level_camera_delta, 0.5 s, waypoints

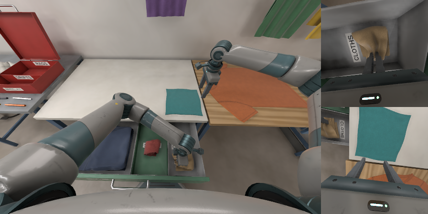R 261 481 506, 0 100 9, 0 -9 100, 70. L 113 749 175, 0 100 0, -2 0 -100, 8. Base. Head 0 51. Camera 794, 0 78 62, 100 0 0

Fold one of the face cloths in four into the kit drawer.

R500500500500500500500 L500512499500500500516 B500500500
